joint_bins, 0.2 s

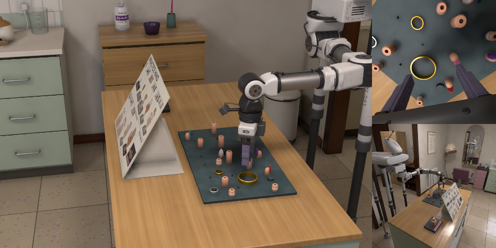R joints -81 93 91 89 -93 -89 29, 690 331 84, -1 -1 -100, -60 -80 1, 73. Torso joints 666. Base. Camera 1308 1527 825, -30 -85 -43, -94 33 0

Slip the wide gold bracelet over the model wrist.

131 121 131 115 134 133 132 169 128 128 128 128
